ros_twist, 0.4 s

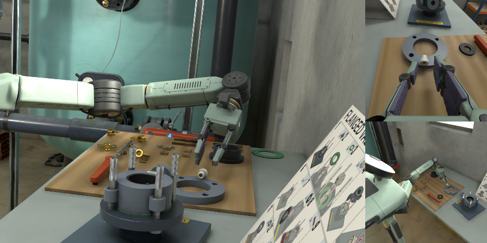R 795 43 68, -21 -80 -57, -98 19 10, 31. Base. Camera 836 -1078 376, -9 97 -20, 99 11 8

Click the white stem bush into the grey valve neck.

twist: {linear: {x: -0.001, y: -0.007, z: -0.019}, angular: {x: -0.10, y: 0.02, z: -0.01}}
gripper: {position: 0.031}
cmd_vel: {linear: {x: 0.000, y: 0.000}, angular: {z: 0.000}}
